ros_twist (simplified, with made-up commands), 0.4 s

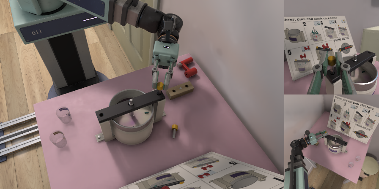R 597 212 1003, 83 -56 3, -56 -83 0, 17. Camera 892 12 1479, -49 24 -84, 41 91 3

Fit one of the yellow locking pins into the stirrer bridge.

twist: {linear: {x: 0.000, y: 0.000, z: -0.053}, angular: {x: 0.00, y: 0.00, z: 0.00}}
gripper: {position: 0.000}
